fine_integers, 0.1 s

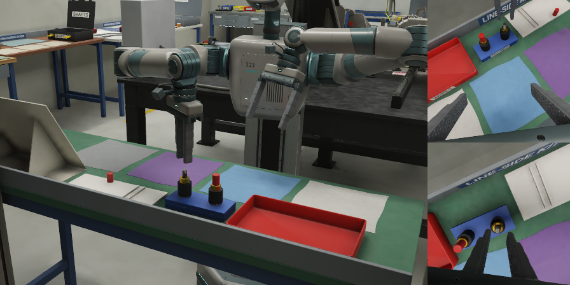R 681 -101 153, 0 0 -100, -64 -77 0, 32. L 483 87 226, 38 -24 -89, -53 -85 0, 128. Base. Camera 1837 370 645, -89 -30 -34, -32 95 1
68092,-10067,15316,29521,-10733,70,3172,48252,8664,22579,28198,-8054,6757,12800,0,0,0

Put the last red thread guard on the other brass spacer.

67093,-16111,15123,29494,-10719,30,3172,48245,8660,22576,28215,-8060,6758,12800,-1,3,0
